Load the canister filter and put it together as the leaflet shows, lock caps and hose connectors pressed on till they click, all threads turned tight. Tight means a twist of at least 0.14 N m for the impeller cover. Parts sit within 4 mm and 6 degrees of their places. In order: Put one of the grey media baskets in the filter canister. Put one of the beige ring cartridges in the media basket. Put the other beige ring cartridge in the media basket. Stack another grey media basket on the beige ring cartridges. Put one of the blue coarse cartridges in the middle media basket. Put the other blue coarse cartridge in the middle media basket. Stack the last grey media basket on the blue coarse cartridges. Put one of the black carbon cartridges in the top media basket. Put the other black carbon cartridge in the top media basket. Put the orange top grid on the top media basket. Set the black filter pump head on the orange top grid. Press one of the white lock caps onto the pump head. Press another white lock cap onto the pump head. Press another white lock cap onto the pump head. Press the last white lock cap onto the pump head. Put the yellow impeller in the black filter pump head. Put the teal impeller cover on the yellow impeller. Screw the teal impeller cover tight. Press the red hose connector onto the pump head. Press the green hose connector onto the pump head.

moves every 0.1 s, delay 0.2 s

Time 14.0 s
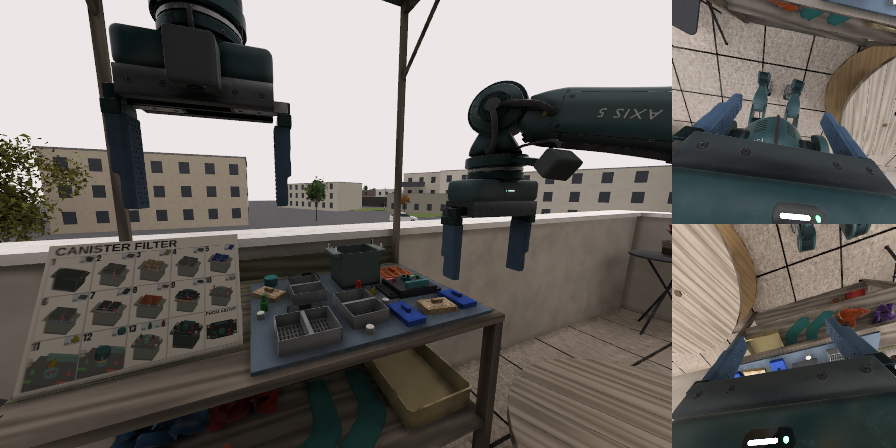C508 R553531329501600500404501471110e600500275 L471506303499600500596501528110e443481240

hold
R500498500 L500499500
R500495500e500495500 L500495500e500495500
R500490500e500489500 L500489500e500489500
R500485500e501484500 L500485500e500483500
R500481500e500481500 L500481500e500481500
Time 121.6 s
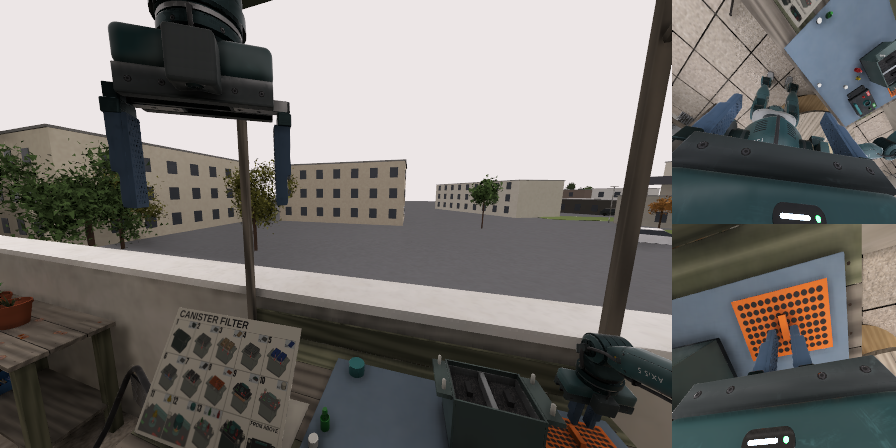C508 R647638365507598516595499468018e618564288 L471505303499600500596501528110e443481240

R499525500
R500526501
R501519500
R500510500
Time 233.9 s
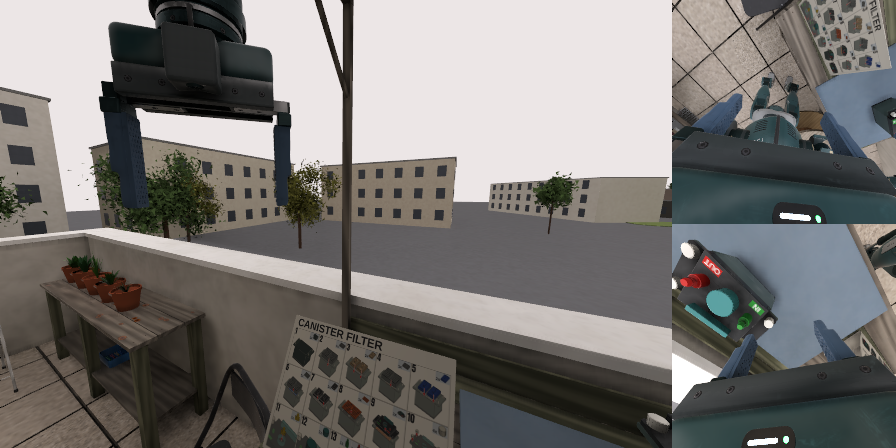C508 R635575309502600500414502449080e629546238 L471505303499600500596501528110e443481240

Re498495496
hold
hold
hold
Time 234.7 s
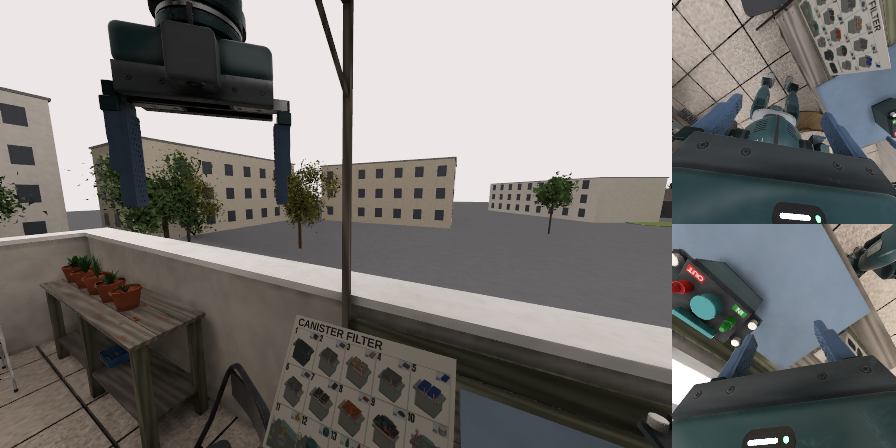C508 R627572304501600500414501449080e626539232 L471505303499600500596501528110e443482240

hold
hold
hold
hold
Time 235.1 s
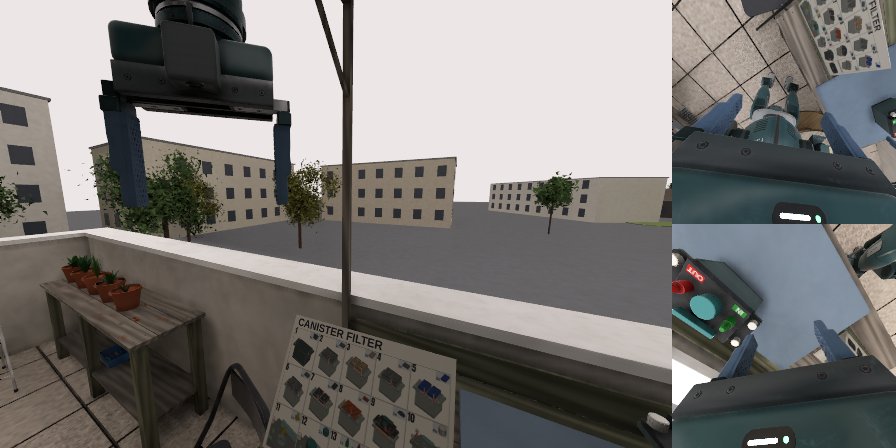C508 R627572304501600500414501449080e626539232 L471505303499600500596501528110e443482240

done
